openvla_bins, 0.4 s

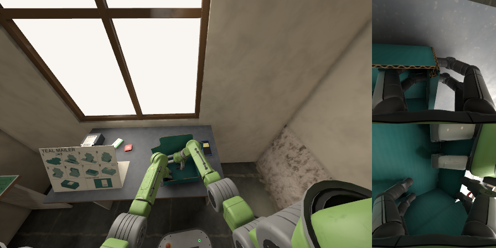R -102 284 869, -58 59 56, -80 -32 -51, 93, tips 18 -49 147, 18 60 145, -18 58 146, -18 -49 147. L -156 375 841, -5 71 70, -98 8 -16, 6, tips 18 5 125, 18 -18 128, -18 -20 129, -18 2 129. Base. Camera 865, 0 -71 -70

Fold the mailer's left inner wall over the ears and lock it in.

128 128 128 128 128 128 152 128 128 128 128 122 127 128 123 127 128 128 128 128 129 128 127 129 129 0 128 130 130 128 125 130 128 125 130 128 131 131 128 128 128
